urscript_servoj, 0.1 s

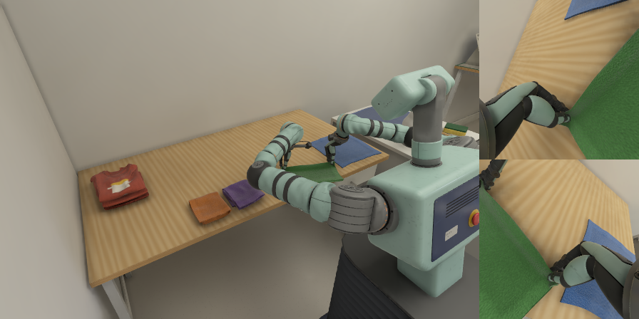R joints 69 52 -43 109 100 -118 116, 534 -148 810, -33 18 -93, 91 -20 -37, 0, tips 14 31 105, 18 42 106, 3 41 105. L joints 89 36 -62 83 89 -98 69, 616 49 808, -19 20 -96, -90 35 25, 0, tips 13 -31 105, 18 -42 105, 3 -40 105. Torso joints 131. Base. Camera -200 691 1523, 74 -38 -55, -48 -88 -4
servoj([1.2048, 0.9106, -0.7559, 1.8989, 1.7507, -2.0560, 2.0176]) # right
rq_move(255) # right
set_thumb([0.014, 0.031, 0.105]) # right
set_index([0.018, 0.042, 0.106]) # right
set_middle([0.003, 0.041, 0.105]) # right
servoj([1.5483, 0.6272, -1.0734, 1.4451, 1.5453, -1.7102, 1.2065]) # left
rq_move(255) # left
set_thumb([0.013, -0.031, 0.105]) # left
set_index([0.018, -0.042, 0.105]) # left
set_middle([0.003, -0.040, 0.105]) # left
set_torso([0.131])
set_base([0.000, 0.000, 0.0000])

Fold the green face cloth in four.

servoj([1.2042, 0.9107, -0.7584, 1.8845, 1.7309, -2.0463, 2.0603]) # right
set_thumb([0.018, 0.066, 0.085]) # right
set_index([0.015, 0.019, 0.093]) # right
set_middle([0.005, 0.030, 0.098]) # right
servoj([1.5590, 0.5676, -1.0540, 1.3244, 1.4905, -1.6334, 1.0170]) # left
set_thumb([0.018, -0.068, 0.085]) # left
set_index([0.015, -0.018, 0.092]) # left
set_middle([0.005, -0.029, 0.098]) # left
set_base([0.000, 0.000, -0.0002])
